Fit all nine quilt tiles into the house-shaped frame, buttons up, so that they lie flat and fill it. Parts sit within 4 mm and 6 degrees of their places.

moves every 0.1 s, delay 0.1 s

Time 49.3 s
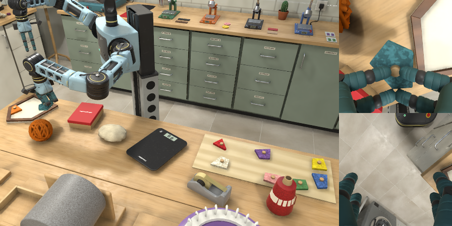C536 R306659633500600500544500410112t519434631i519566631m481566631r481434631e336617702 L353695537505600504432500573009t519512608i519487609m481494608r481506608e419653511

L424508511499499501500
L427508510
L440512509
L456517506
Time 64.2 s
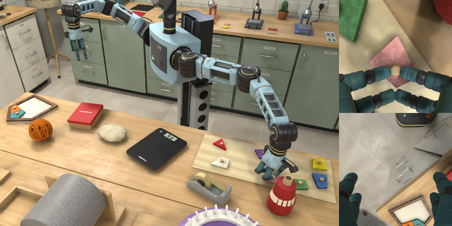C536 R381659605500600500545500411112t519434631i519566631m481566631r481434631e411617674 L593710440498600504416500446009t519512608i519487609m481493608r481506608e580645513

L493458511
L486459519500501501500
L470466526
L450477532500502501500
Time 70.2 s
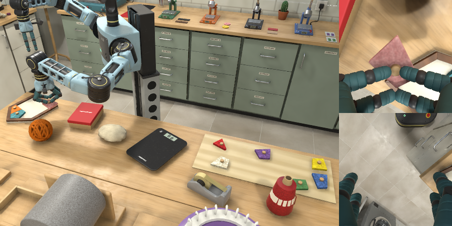C536 R308659632500600500544500410112t519434631i519566631m481566631r481434631e338617702 L357692538498600505407500464009t519512608i519487608m481493608r481506608e427656509

hold
hold
hold
hold
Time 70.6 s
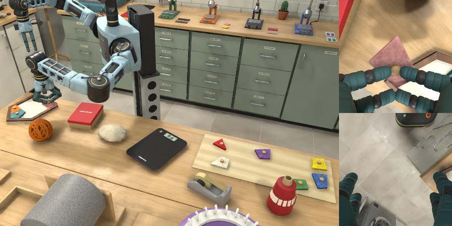C536 R307659632500600500544500410112t519434631i519566631m481566631r481434631e338617702 L356693539499600505407500464009t519512608i519487608m481493608r481506608e427656509

hold
hold
hold
L499505502
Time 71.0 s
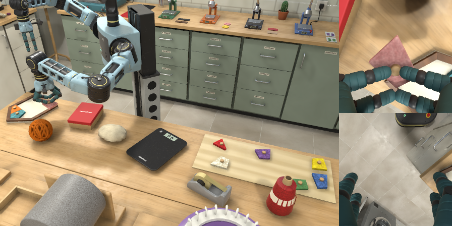C536 R308659632500600500544500410112t519434631i519566631m481566631r481434631e338617701 L356693539499600505407500464009t519512608i519487608m481493608r481506608e427656509

L495511504
L483513510
L469511516
L453506525
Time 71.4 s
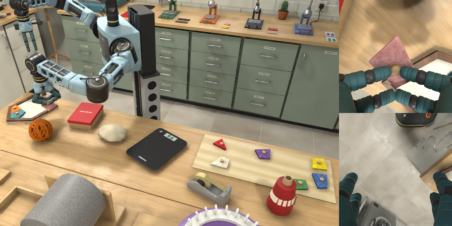C536 R308659632500600500544500410112t519434631i519566631m481566631r481434631e338617701 L352696541499600505407501464009t519512608i519487608m481493608r481506608e422657511

L442503531
L435501536
L433500537
L436501535499499502500
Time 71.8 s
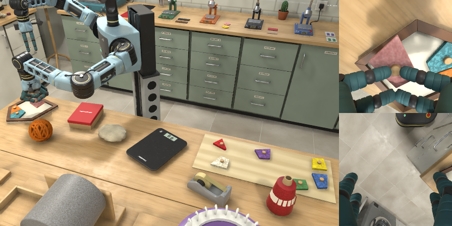C536 R307659632500600500544500410112t519434631i519566631m481566631r481434631e338617701 L331698551500600505407502464009t519512608i519487608m481493608r481506608e402657524

L442504532
L455511525
L468516518
L482517510
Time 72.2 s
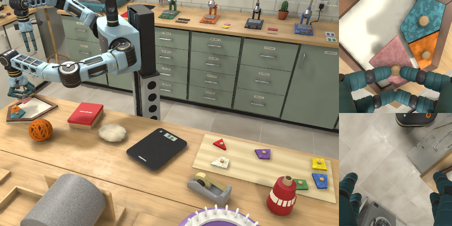C536 R307659632500600500544500410112t519434631i519566631m481566631r481434631e338617702 L314701561500600505407502463009t519512608i519487608m481493608r481506608e389654540

L492515504500500502500
hold
hold
L501501500
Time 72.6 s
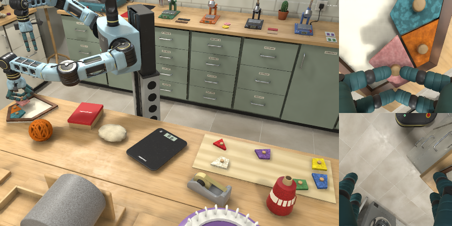C536 R307659632500600500544500410112t519434631i519566631m481566631r481434631e338617702 L312705562499600505407500463009t519512608i519487608m481493608r481506608e387656542

hold
hold
hold
L503500500
L503501499500499500500
